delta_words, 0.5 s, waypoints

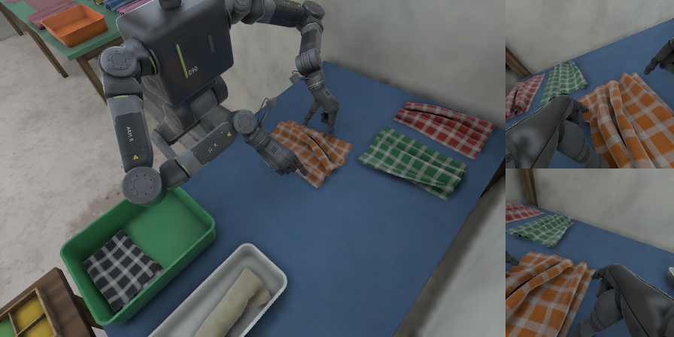R 39 701 554, 28 93 25, 67 0 -74, 69, tips 15 -11 124, 15 104 124, 7 44 74, -10 40 66, -22 39 60. L 152 708 710, -20 95 -24, -75 0 66, 67, tips 15 10 124, 16 -99 126, 6 -43 74, -10 -40 66, -21 -39 60. Base. Camera 740, -9 79 61, 99 12 0

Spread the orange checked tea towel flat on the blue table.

R right 10 down 23 away 11 cw 1 close 1t500500500i500500500m500500500r500499499l500500500 L right 3 down 15 near 4 ccw 2 open 1t500500500i500496498m500500500r500500500l500500500 B500500500
